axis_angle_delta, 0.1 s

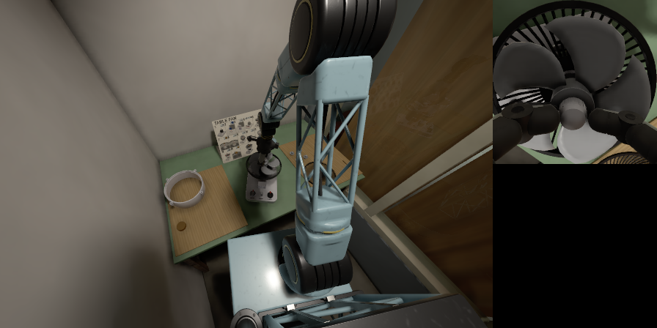R 597 -9 979, 2 -3 -100, 85 -53 3, 25, tips 0 -26 158, 30 121 160, 0 23 160, -30 120 160. Base. Camera 15 191 1700, 61 -10 -78, -16 -99 0

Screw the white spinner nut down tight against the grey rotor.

position: 0.0 0.0 0.0; rotation: 0.02 0.00 1.00 25.0; gripper: 2.4; thumb: 0.0 0.1 0.0; index: 0.0 0.0 0.0; middle: 0.0 0.0 0.0; ring: 0.0 0.0 0.0
base: 0.0 0.0 0.0
